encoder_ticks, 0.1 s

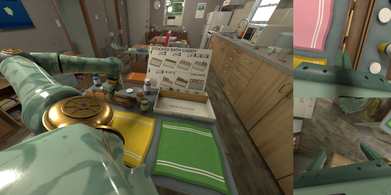R joints 141 62 -101 117 -109 129 -170, 400 -286 238, 0 0 -100, 0 100 0, 110. L joints 82 124 -84 120 114 -107 -15, 184 612 54, -21 23 -95, 73 68 1, 3. Torso joints 257. Base. Head 62 38. Camera 141 76 434, 37 70 -61, 88 -47 0
3651,2753,895,3383,811,3514,117,110,2981,3458,1097,3414,3348,835,1880,3,257,0,0,2048,2754,2479

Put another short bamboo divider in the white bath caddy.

3650,2754,895,3383,811,3513,117,110,2985,3459,1104,3415,3357,822,1884,0,257,0,0,2048,2754,2479
